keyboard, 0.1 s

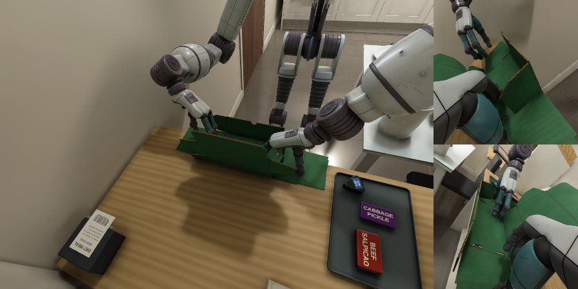R -130 597 519, -1 97 -23, 72 -15 -68, 67, tips 21 15 153, 30 103 155, 6 102 154. L 135 641 387, -10 97 -21, 94 2 -35, 119, tips 22 15 151, 30 -129 154, 5 -130 155. Base. Camera 1500, -10 79 60, 99 13 0

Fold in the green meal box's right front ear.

R> a4 f1 w11 k1 e6 l2 x6 index 0 -3 0 middle 0 -2 0 L> x10 thumb -1 -1 0 index -1 0 0
